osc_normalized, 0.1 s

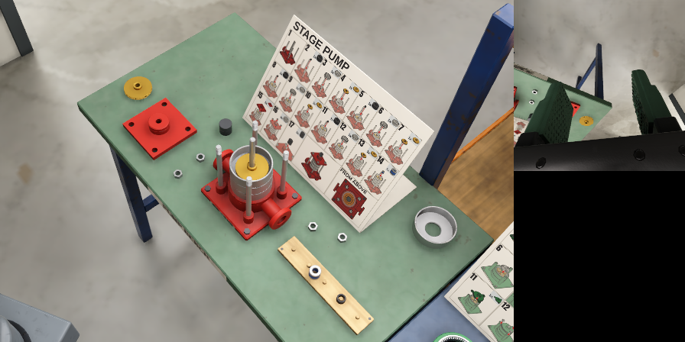R 295 141 359, 0 0 -100, -20 98 0, 60. Base. Camera -60 -551 1254, 50 17 -85, 36 -93 2

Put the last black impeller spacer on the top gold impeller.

[0.002, -0.004, 0.001, 0.000, 0.000, 0.000, -0.28, 0.002, 0.000, -0.011]
